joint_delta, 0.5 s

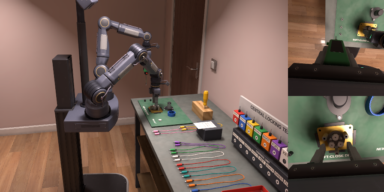R joints -37 64 6 79 -26 53 49, 436 135 65, 0 0 -100, 17 -99 0, 56. L joints -3 3 -11 101 -20 74 8, 381 329 286, 0 0 -100, 17 -99 0, 42. Torso joints 585. Base. Camera 271 -1690 830, 4 93 -36, 100 -4 1

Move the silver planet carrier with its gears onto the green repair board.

R504517495506493473499500 L500499500499500502500490 B500500500
